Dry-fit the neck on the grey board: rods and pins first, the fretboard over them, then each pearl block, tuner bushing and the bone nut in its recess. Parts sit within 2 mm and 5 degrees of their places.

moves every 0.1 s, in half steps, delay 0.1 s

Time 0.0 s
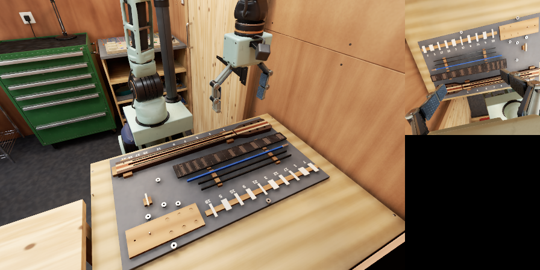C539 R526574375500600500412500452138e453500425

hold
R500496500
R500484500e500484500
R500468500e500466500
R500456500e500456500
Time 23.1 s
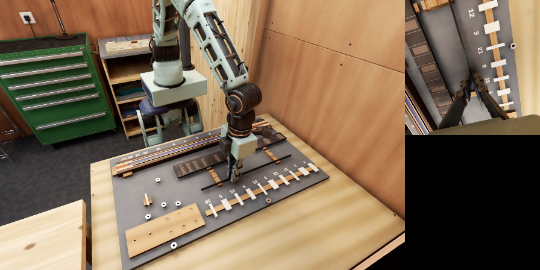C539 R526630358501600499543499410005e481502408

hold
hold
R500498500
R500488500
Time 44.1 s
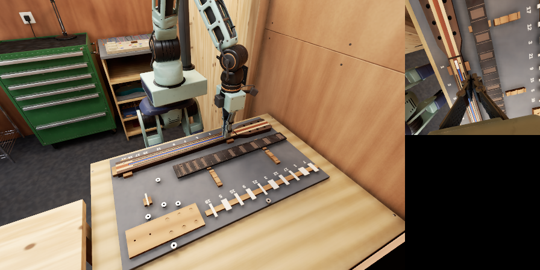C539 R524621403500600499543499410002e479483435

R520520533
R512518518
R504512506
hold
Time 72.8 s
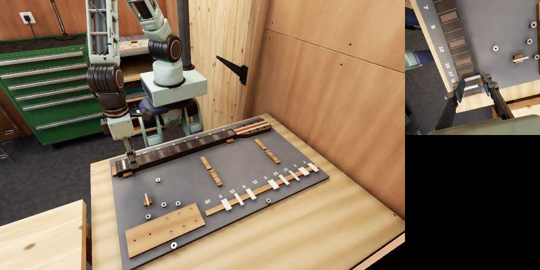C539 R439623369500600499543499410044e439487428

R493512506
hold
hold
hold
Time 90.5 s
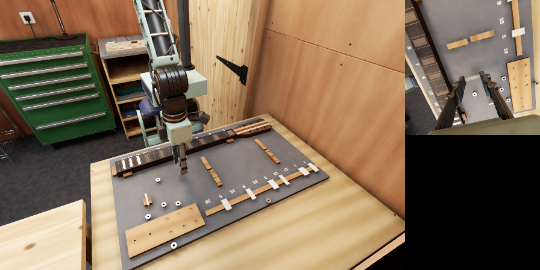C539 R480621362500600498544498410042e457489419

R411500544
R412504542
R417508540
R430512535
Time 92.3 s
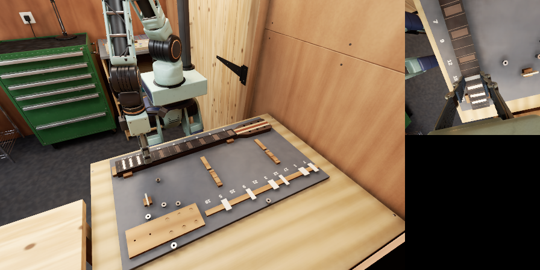C539 R449626377500600499544499410043e444485429

hold
hold
hold
R500488500
R504476500
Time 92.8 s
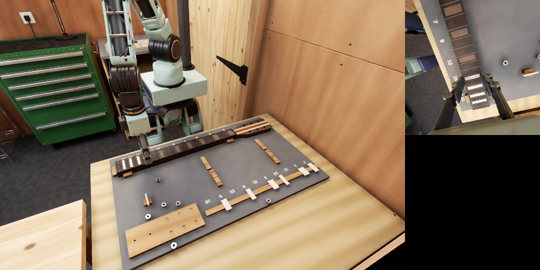C539 R449626377500600499544499410049e444485429

R521468496
R543470493
R569476487
R588486484
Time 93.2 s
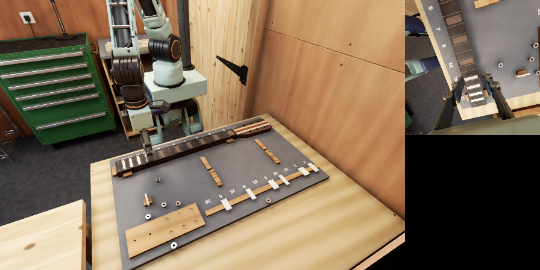C539 R454620376500600499544499410049e447483432

R597494484
R599500485
R601500484
R602500482
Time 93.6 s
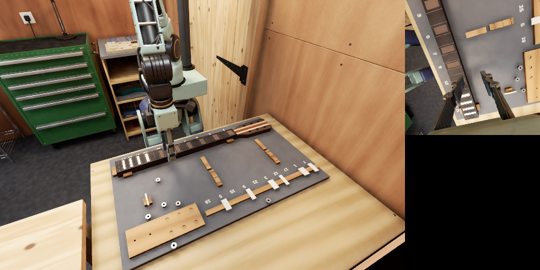C539 R474618373499600499543500410049e454483429

R601500484
R601502484
R601500484
R599500483
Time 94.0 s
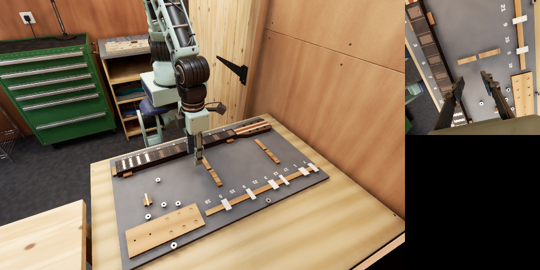C539 R496618369499600499543500410049e463487423

R601500484
R602502482
R602500482
R599500483
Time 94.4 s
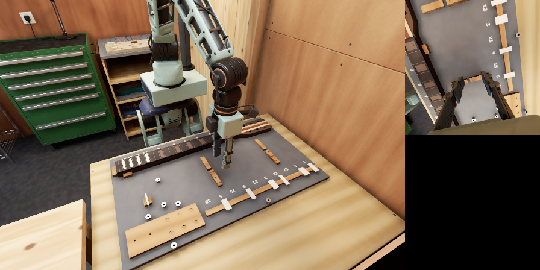C539 R518618365499600500543500410049e474493416

R601500484
R601502484
R601504484
R599506483
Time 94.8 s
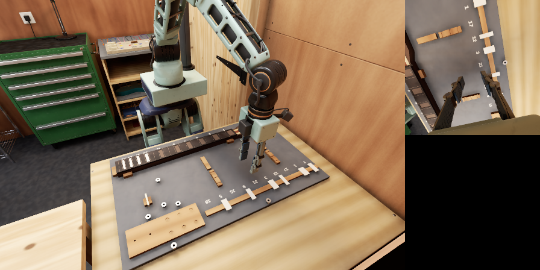C539 R541618362499600500543500410049e486501411

R597514484
R588522484
R571530488
R550536491
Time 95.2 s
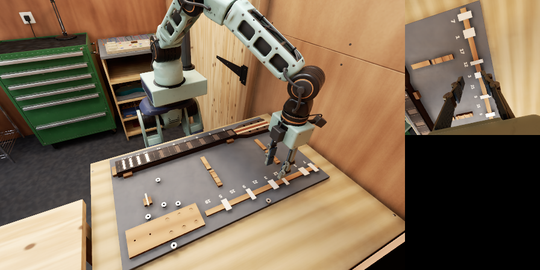C539 R561621358499600500543500410049e499513407

R527532494
R512524499
hold
R500504500
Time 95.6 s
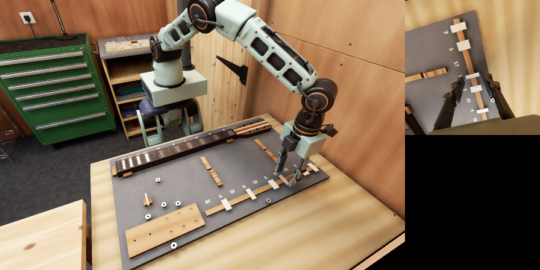C539 R568627357500600500543500410049e505521405

hold
hold
R500508500
R500514500
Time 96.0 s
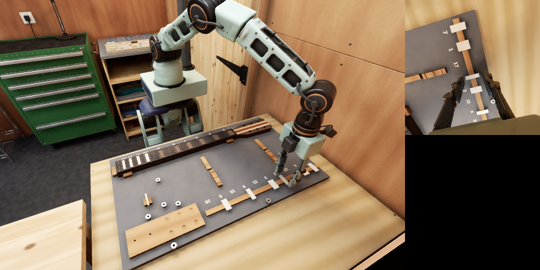C539 R569628357500600499543499410049e505521405

R500514500
R500508500
hold
hold
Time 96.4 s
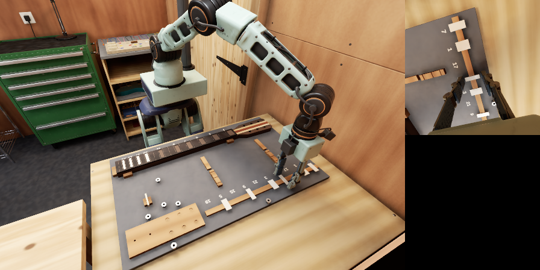C539 R569631357500600499543499410049e505522404

R500500500500500500488
hold
hold
hold
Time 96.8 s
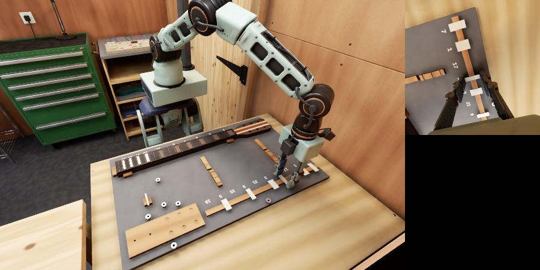C539 R569631357500600499543499410041e505522404

hold
hold
R501488498500500500496
R498474499
R483462503
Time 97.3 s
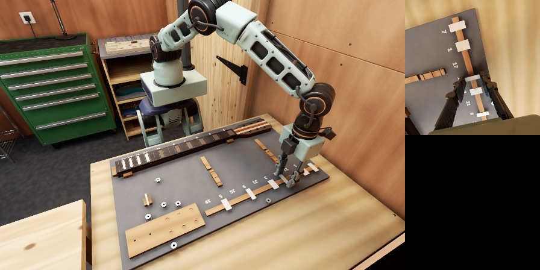C539 R569629357500600499543499410041e505522405

R463458510
R439464515
R418474518
R406488524
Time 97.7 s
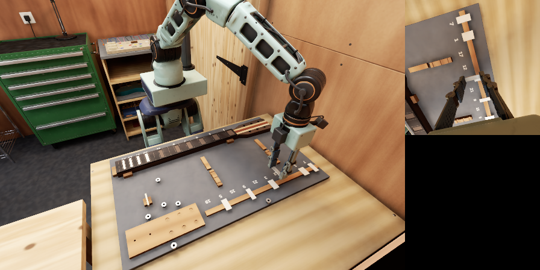C539 R559621359500600499543499410040e499512407

R402494524
R400498524e435454517
R400500524
R400500524
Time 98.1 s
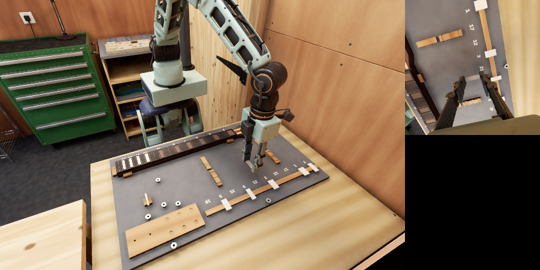C539 R537620364501600499543499410040e485500411

R402498524
R402500524
R402500524
R400500524
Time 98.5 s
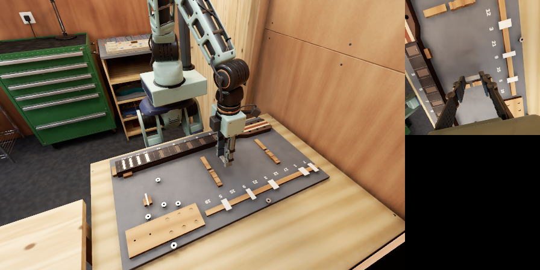C539 R516620370500600499544499410040e473492417

R400500524
R402500524
R404500523
R402500524
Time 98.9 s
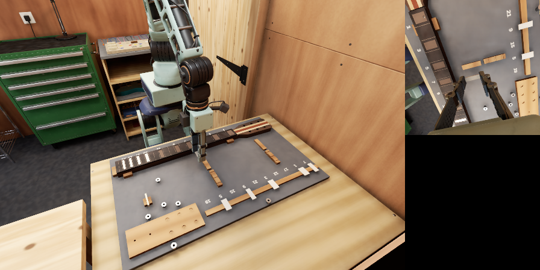C539 R494620375500600499544499410040e463486424

R403502523
R404504523
R410508521
R424512519
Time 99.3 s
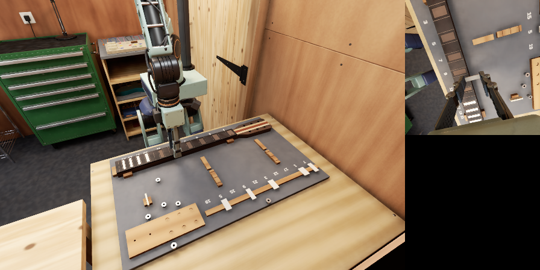C539 R473621380500600499544499410040e454482431

R442516514
R464518508
R482518505500500500500
R492512503
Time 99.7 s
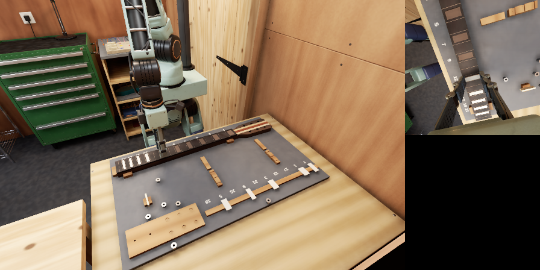C539 R462624382500600499544499410040e450482432

hold
hold
hold
R503502499
R502506501
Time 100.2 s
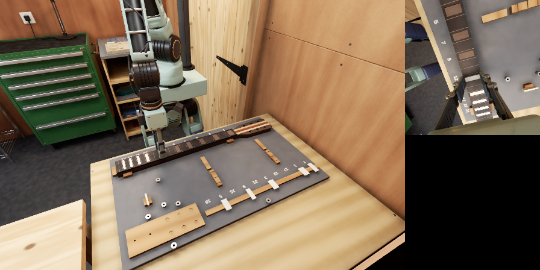C539 R461625383500600499544499410040e449483431

hold
hold
hold
R500502500500500500510
R500502500500500500507
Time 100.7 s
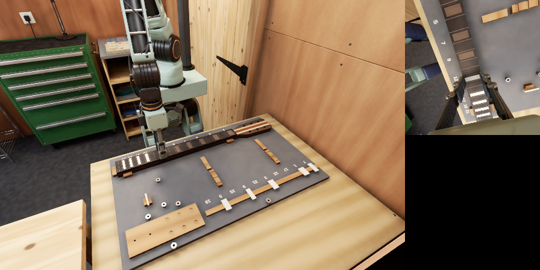C539 R462626383500600499544499410040e449483431

hold
hold
hold
hold
R500488500
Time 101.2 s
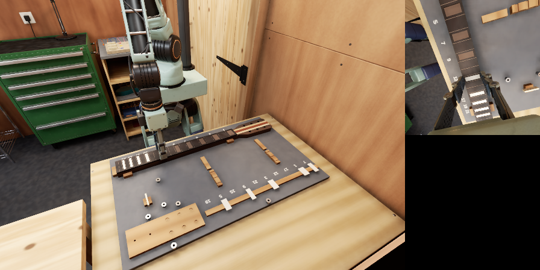C539 R462626383500600499543499410047e449483431

R503476497
R520470489
R540474478
R563482467
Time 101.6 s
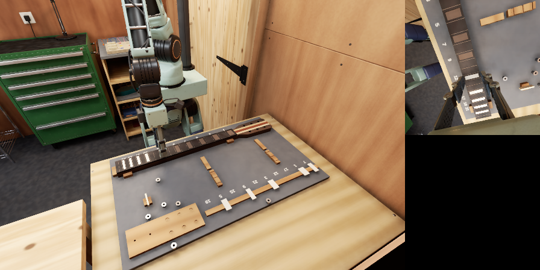C539 R463622382500600499543499410048e450482434

R578490458
R587496456
R590498455
R590500455
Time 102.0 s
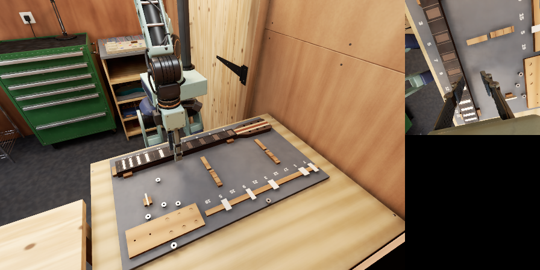C539 R479619374500600499543499410048e455484428

R588500454
R589502452
R591502453
R591500453
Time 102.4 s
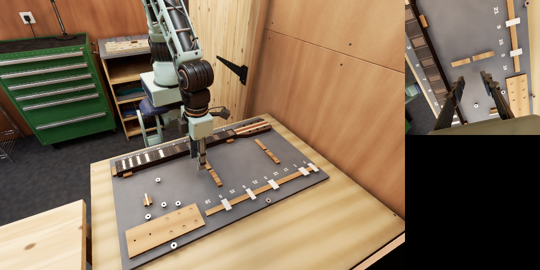C539 R499619364500600500543500410048e463490418

R588500454
R590502455
R590506455
R587512456
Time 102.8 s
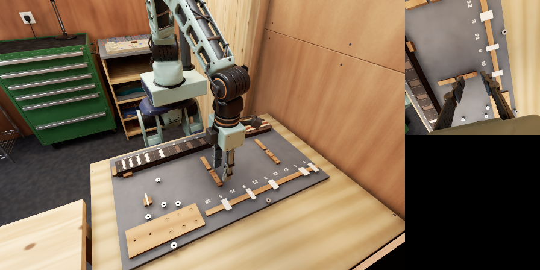C539 R518619354500600500543500410048e473498409

R578520458
R563528467
R545532476
R525530487
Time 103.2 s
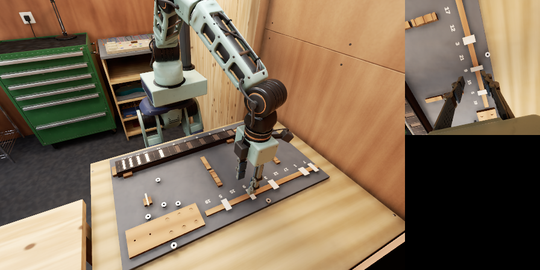C539 R535623345500600500543500410048e484510402

R511522494
R503512499
hold
hold
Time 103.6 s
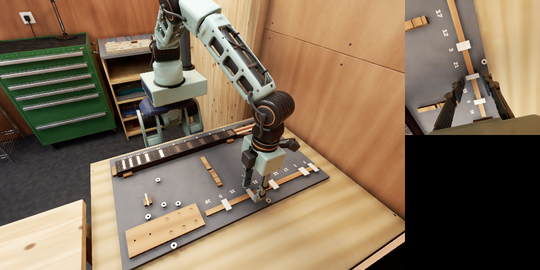C539 R539628343500600499543499410048e487515400

hold
R498508499
R498514499
R498514499
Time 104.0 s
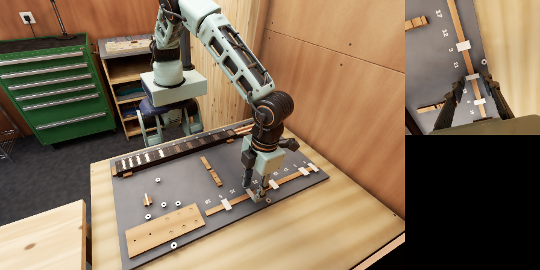C539 R539628343501600499543499410048e487515400

R500508500
hold
hold
R500500500500500500488
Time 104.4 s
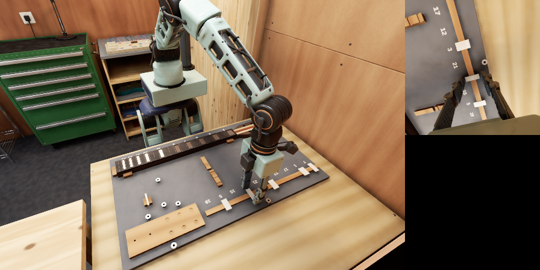C539 R539630343500600499543499410048e487516399

hold
hold
hold
hold
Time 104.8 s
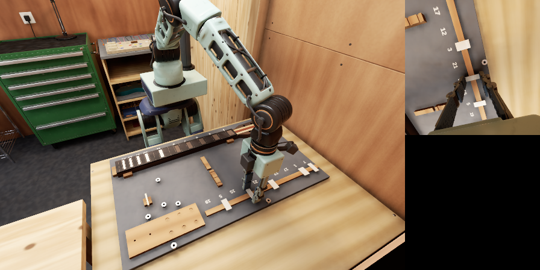C539 R539630343501600499543499410039e487516399

R500500500500500500496
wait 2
R500488500
R497474501
R486464511
R470462524
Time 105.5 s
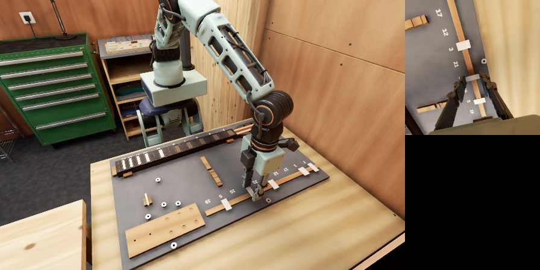C539 R538627343500600499543499410039e486514400

R448468538
R429478552
R419490558
R419496560
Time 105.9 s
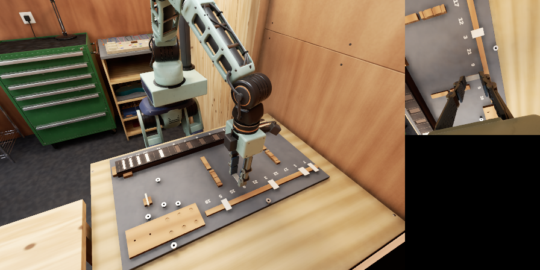C539 R526621353501600498543498410039e479503407

R419498560
R419498560
R418500562
R418500562
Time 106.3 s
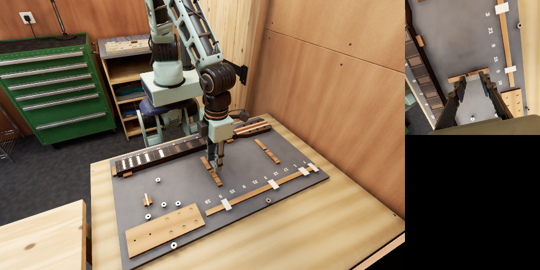C539 R508621366501600498543498410039e469492416

R419500560
R419502560
R419504558
R425506556
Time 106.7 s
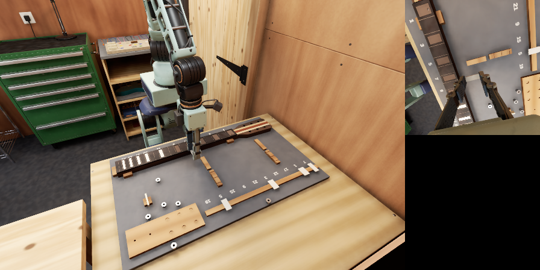C539 R490621379501600498543498410039e461484427

R438510547
R452514535
R468516523
R484514512
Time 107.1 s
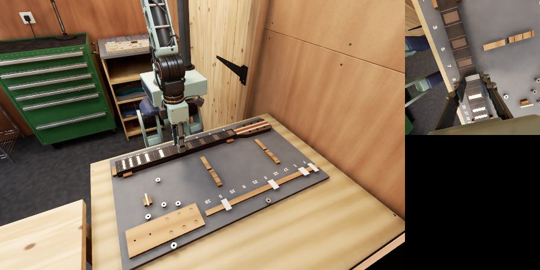C539 R477624388501600499543499410039e457481434

R493510506
hold
hold
hold
R501502498
